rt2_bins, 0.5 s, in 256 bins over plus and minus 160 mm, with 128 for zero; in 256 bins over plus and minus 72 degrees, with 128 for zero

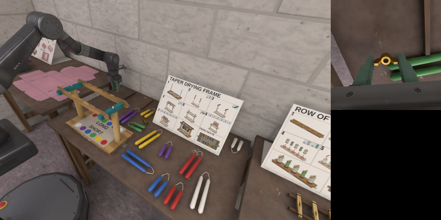R 745 -7 55, 0 0 -100, -12 -99 0, 41. Base. Camera 82 -803 649, 69 39 -61, 54 -84 8

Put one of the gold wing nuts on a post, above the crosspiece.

0 57 120 209 128 128 147 183 128 128 128
